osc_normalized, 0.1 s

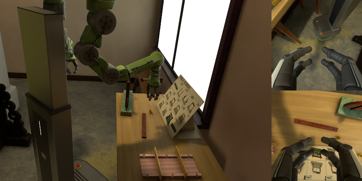R 410 -312 214, 0 0 -100, 61 79 0, 21, tips 18 -19 147, 18 19 147, -18 19 147, -18 -19 146. L 352 464 157, -17 -49 -85, -94 34 -1, 24, tips 19 20 146, 18 -20 147, -18 -20 146, -18 20 147. Base. Camera -624 -1000 842, 71 56 -43, 65 -75 8

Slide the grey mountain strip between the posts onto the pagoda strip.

[-0.071, -0.121, -0.032, -0.005, 0.001, -0.176, 0.67, 0.000, 0.000, 0.000, 0.000, 0.000, 0.000, 0.000, 0.000, 0.000, 0.000, 0.000, 0.000, 0.000, 0.000, 0.000, 0.000, 0.000, 0.000, 0.62, 0.000, 0.000, 0.000, 0.000, 0.000, 0.000, 0.000, 0.000, 0.000, 0.000, 0.000, 0.000, 0.000, 0.000, 0.000]
